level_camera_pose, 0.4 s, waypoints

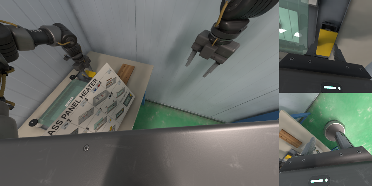R 235 280 276, 0 100 0, 68 0 -74, 70. L -384 538 480, 0 100 0, 31 0 95, 49. Base. Camera 1452, 0 87 49, 100 0 0
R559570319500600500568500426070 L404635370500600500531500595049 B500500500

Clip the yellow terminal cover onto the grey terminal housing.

L401637371501600500531500595039
